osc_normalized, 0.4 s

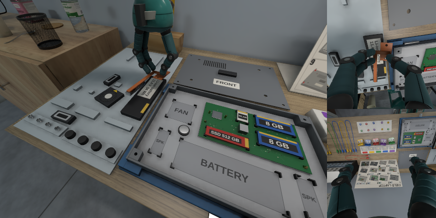R 398 -388 484, 0 0 -100, 0 100 0, 126, tips 0 -75 146, 12 74 147, -12 74 147. L 444 154 67, -5 -6 -100, -18 -98 7, 24, tips 0 19 145, 12 -22 147, -12 -22 146. Base. Head 22 49. Camera 179 29 237, 61 24 -75, 37 -93 0

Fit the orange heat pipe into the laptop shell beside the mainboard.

[0.000, 0.000, 0.000, 0.000, 0.000, 0.000, -1.00, 0.000, 0.000, 0.000, 0.000, 0.000, 0.000, 0.000, 0.000, 0.000, -0.084, -0.310, -0.002, 0.003, -0.037, -0.781, 0.86, 0.000, 0.000, 0.000, 0.000, 0.000, 0.000, 0.000, 0.000, 0.000, 0.000, 0.000, 0.000, 0.000, 0.000]
